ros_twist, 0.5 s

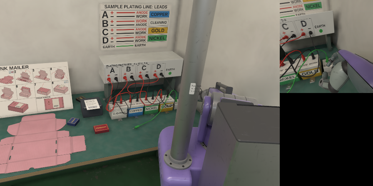R 682 30 94, 9 72 -69, 99 -11 1, 5, tips 18 30 104, 18 65 105, 7 35 86, -8 31 78, -18 32 70. Base. Camera -612 311 819, 88 -1 -47, 2 -100 5

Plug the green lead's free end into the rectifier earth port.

twist: {linear: {x: -0.203, y: 0.126, z: -0.013}, angular: {x: -0.54, y: 0.24, z: 0.97}}
gripper: {position: 0.005}
thumb: {thumb_x: 0.000, thumb_y: 0.000, thumb_z: 0.000}
index: {index_x: 0.000, index_y: 0.000, index_z: 0.000}
middle: {middle_x: 0.000, middle_y: 0.002, middle_z: 0.001}
ring: {ring_x: 0.000, ring_y: 0.000, ring_z: 0.002}
little: {little_x: 0.000, little_y: 0.000, little_z: 0.000}
cmd_vel: {linear: {x: 0.000, y: 0.000}, angular: {z: 0.000}}
